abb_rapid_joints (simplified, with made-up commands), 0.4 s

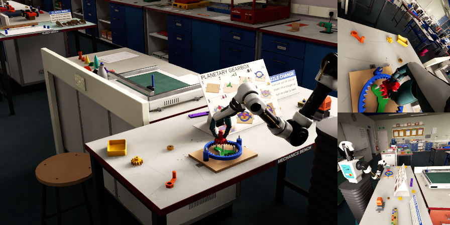R joints 24 7 112 -15 -104 28, 480 -328 116, -1 -2 -100, 80 -60 0, 15, tips 15 32 124, 23 62 125, 6 62 125, -10 43 56, -22 42 51. Torso joints 418. Base. Camera 1330 1030 885, -38 -84 -38, -91 42 -3
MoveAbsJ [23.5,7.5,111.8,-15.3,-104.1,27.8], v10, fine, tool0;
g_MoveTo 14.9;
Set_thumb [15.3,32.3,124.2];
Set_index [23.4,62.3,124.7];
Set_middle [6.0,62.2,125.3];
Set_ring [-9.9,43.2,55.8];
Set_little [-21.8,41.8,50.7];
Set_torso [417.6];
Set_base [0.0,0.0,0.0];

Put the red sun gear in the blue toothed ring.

MoveAbsJ [18.5,11.7,116.6,-11.0,-104.6,31.8], v80, fine, tool0;
g_MoveTo 0.1;
Set_thumb [15.3,38.4,122.2];
Set_index [23.4,60.3,123.7];
Set_middle [6.1,58.2,124.3];
Set_ring [-10.0,43.5,55.5];
Set_little [-21.0,41.0,51.4];
